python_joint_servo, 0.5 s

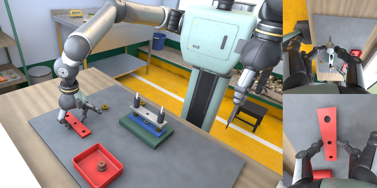R joints 104 19 -130 54 -68 31 -47, 685 -274 30, -1 0 -100, -99 12 1, 33, tips 0 -27 145, 23 101 131, 0 24 147, -23 101 130. L joints 148 28 -131 99 -75 47 -39, 518 213 296, 1 -1 -100, 99 -13 1, 20, tips 0 21 145, 23 -78 145, 0 -17 146, -23 -78 145. Torso joints 672. Base. Camera 998 221 532, -71 -46 -54, -59 81 8
right.servo_j([1.813, 0.338, -2.276, 0.943, -1.180, 0.546, -0.815])
right.gripper.move(0.033)
right.move_thumb(0.000, -0.027, 0.145)
right.move_index(0.023, 0.101, 0.131)
right.move_middle(0.000, 0.024, 0.147)
right.move_ring(-0.023, 0.101, 0.130)
left.servo_j([2.585, 0.486, -2.292, 1.721, -1.311, 0.816, -0.681])
left.gripper.move(0.020)
left.move_thumb(0.000, 0.021, 0.145)
left.move_index(0.023, -0.078, 0.145)
left.move_middle(0.000, -0.017, 0.146)
left.move_ring(-0.023, -0.078, 0.145)
torso.move(0.672)
base.move(0.000, 0.000, 0.000)

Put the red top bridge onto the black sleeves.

right.servo_j([1.874, 0.343, -2.269, 0.967, -1.230, 0.568, -0.824])
right.gripper.move(0.017)
right.move_thumb(0.000, -0.006, 0.137)
right.move_index(0.023, 0.089, 0.140)
right.move_middle(0.000, -0.009, 0.131)
right.move_ring(-0.023, 0.089, 0.140)
left.servo_j([2.589, 0.490, -2.290, 1.727, -1.312, 0.816, -0.678])
left.gripper.move(0.005)
left.move_thumb(0.000, 0.008, 0.140)
left.move_index(0.023, -0.079, 0.145)
left.move_middle(0.000, 0.002, 0.137)
left.move_ring(-0.023, -0.079, 0.145)
